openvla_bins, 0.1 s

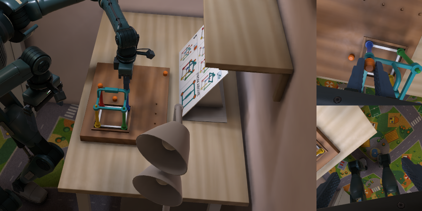R -331 26 1262, -5 69 72, -47 62 -63, 110. L -116 -82 1572, -5 69 73, -6 72 -69, 18. Base. Camera 1262, 5 -69 -72

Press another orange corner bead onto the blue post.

128 128 128 128 128 128 255 127 129 129 128 128 128 0 128 128 128
